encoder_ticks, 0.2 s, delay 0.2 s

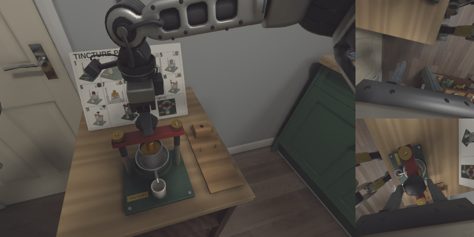R joints 111 17 -106 94 -71 79 -15, 430 -27 1033, 0 0 -100, 100 -6 0, 59. L joints 101 69 -95 120 -84 92 -40, 370 284 1017, 0 0 -100, -100 0 0, 44. Torso joints 438. Base. Camera 120 -22 1316, 71 -19 -68, -26 -97 0
3307,2241,836,3112,1245,2951,1878,59,3192,2836,966,3412,1090,3100,1598,44,438,0,0,2048

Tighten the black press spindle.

3263,2253,893,3113,1201,2993,1320,59,3193,2836,966,3412,1090,3101,1598,44,437,0,0,2048
